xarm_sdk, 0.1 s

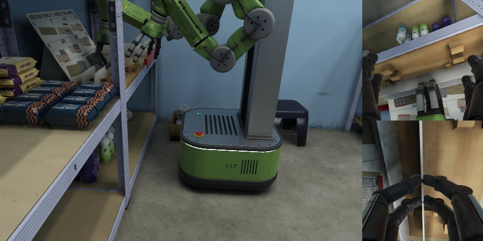R 551 85 537, 10 -1 -99, -99 0 -10, 0, tips 19 -6 146, 18 6 145, -18 6 146, -18 -6 146. L 389 123 591, 41 -10 -91, 40 91 8, 126, tips 18 74 147, 18 -74 147, -18 -74 147, -18 74 147. Base. Camera 173 1316 817, 4 -92 -39, -100 -6 3
right.set_servo_cartesian([550.7, 84.7, 537.4, -174.1, -0.4, -89.9])
right.set_gripper_position(0)
right.move_thumb(18.5, -6.3, 145.5)
right.move_index(18.4, 6.1, 145.5)
right.move_middle(-18.4, 6.0, 146.0)
right.move_ring(-18.4, -6.3, 145.7)
left.set_servo_cartesian([388.7, 123.5, 591.0, 174.7, 24.2, 154.2])
left.set_gripper_position(850)
left.move_thumb(18.4, 74.0, 146.5)
left.move_index(18.4, -74.1, 146.7)
left.move_middle(-18.4, -74.0, 146.9)
left.move_ring(-18.4, 73.5, 147.1)
base.move(0.0, 0.0, 0.0)

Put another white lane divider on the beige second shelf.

right.set_servo_cartesian([547.5, 81.5, 573.4, -174.1, -0.3, -89.6])
right.move_thumb(18.5, 19.4, 128.8)
right.move_index(18.4, -29.8, 119.6)
right.move_middle(-18.4, -31.0, 119.1)
right.move_ring(-18.4, 30.8, 119.4)
left.set_servo_cartesian([388.6, 123.5, 591.1, 174.6, 24.2, 154.1])
left.move_index(18.4, -73.8, 146.8)
left.move_middle(-18.4, -73.4, 146.9)
left.move_ring(-18.4, 74.4, 147.2)
base.move(0.2, 0.0, 0.0)
